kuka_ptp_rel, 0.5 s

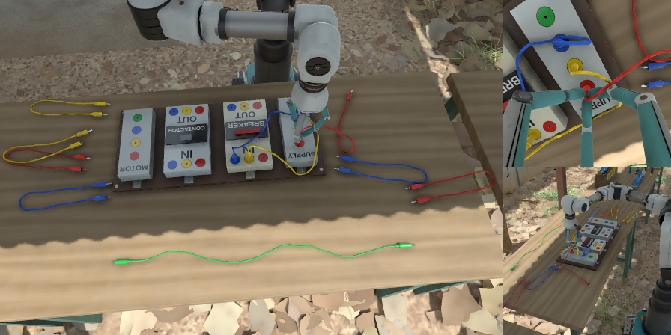R joints 98 23 -87 100 93 -94 46, 597 0 94, 0 0 -100, 86 52 0, 5, tips 0 -10 198, 6 4 198, -8 4 198. Torso joints 278. Base. Camera 1069 -156 876, -44 2 -90, 8 100 -2

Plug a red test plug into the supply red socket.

GRIP(4.1)
SET_thumb({thumb_x 0.0, thumb_y 12.3, thumb_z -4.7})
SET_index({index_x -16.5, index_y -9.2, index_z -7.3})
SET_middle({middle_x 15.1, middle_y -8.7, middle_z -6.5})
